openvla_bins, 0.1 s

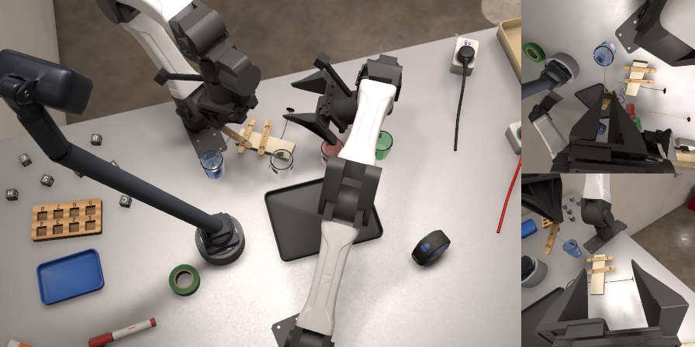R 66 -152 1334, -81 5 59, 23 -89 39, 75. L -87 -102 1295, 19 64 74, 50 -71 49, 14. Camera 1280, -6 -43 -90

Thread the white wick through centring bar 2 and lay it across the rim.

128 128 128 128 128 128 255 127 129 130 128 128 128 38
